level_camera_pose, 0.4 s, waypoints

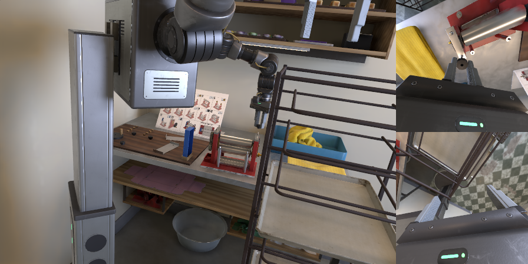R 267 -28 637, 0 100 0, 45 0 -89, 110. L 330 377 1316, 1 100 0, -63 1 77, 24. Base. Camera 1423, 3 32 95, 99 -10 0
R567493409500600500545500411110 L583594579501600500437501577024 B500500500

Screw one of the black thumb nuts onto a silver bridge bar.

L583596579501600500437501577000
